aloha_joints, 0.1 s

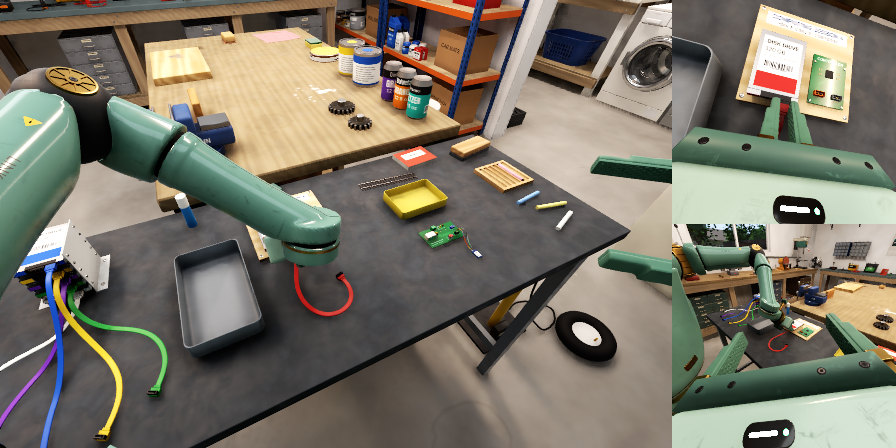R joints 41 32 -4 105 -93 96 -90, 471 -156 286, 2 100 -7, 97 -1 25, 110. L joints 106 32 -128 112 -162 101 106, 521 256 34, 48 47 -74, 71 -70 2, 13. Torso joints 310. Camera 154 26 490, 68 25 -69, 34 -94 0
[1.854, 0.562, -2.229, 1.951, -2.831, 1.769, 1.850, 0.12, 0.724, 0.555, -0.078, 1.825, -1.621, 1.681, -1.566, 1.00, 0.310]

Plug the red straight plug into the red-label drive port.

[1.858, 0.542, -2.244, 1.923, -2.827, 1.780, 1.826, 0.00, 0.726, 0.554, -0.081, 1.823, -1.623, 1.681, -1.566, 1.00, 0.310]
